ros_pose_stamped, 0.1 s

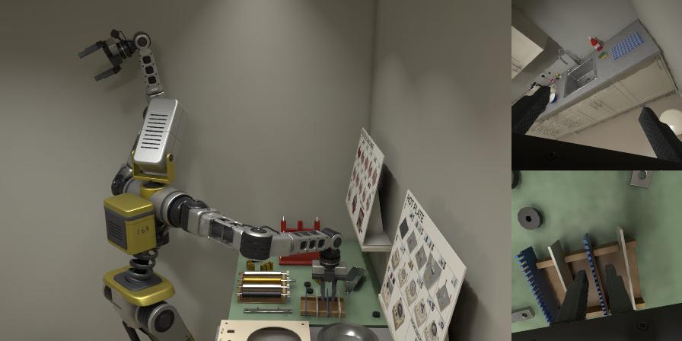R 328 -567 896, 0 1 -100, 65 -76 -1, 22. L -21 277 1624, -78 47 -42, 59 31 -75, 110. Base. Camera -906 -1544 1806, 65 70 -29, 73 -68 -1
right_pose: {position: {x: 0.3283, y: -0.5671, z: 0.8958}, orientation: {x: -0.937, y: -0.349, z: -0.003, w: 0.004}}
right_gripper: {position: 0.0224}
left_pose: {position: {x: -0.0210, y: 0.2768, z: 1.6244}, orientation: {x: -0.575, y: -0.615, z: 0.115, w: 0.527}}
left_gripper: {position: 0.1100}
base: {forward: 0.0000, left: 0.0000, turn_left: 0.000}

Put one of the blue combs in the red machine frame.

right_pose: {position: {x: 0.3284, y: -0.5668, z: 0.8960}, orientation: {x: -0.936, y: -0.353, z: -0.003, w: 0.004}}
right_gripper: {position: 0.0004}
base: {forward: -0.0001, left: 0.0000, turn_left: 0.000}
